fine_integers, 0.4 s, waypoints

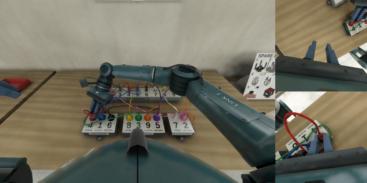R 328 202 61, -61 36 -70, 51 86 0, 14. L 326 420 210, 25 -22 -94, -67 -74 0, 30. Base. Head 0 46. Camera 110 0 433, 70 0 -72, 0 -100 0
32822,20234,6057,-6291,-22776,-2620,1352,32567,41988,20965,27876,-10725,4741,2953,0,0,0,-1,7980

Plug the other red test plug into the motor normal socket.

32814,20134,6164,-6291,-22860,-2652,2952,32560,41955,20951,27892,-10722,4719,2953,-16,-5,-1,22,7969
